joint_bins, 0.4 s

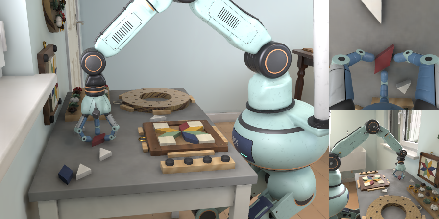R joints 2 36 88 1 45 31, 533 -19 9, -1 0 -100, 83 -56 -1, 48, tips 0 -32 133, 27 16 132, -28 16 133. Torso joints 167. Base. Camera 597 993 443, -26 -91 -32, -96 27 1

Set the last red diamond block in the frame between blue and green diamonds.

128 128 128 128 128 128 61 128 135 128 122 125 129 134 125 128 128 128 128 128
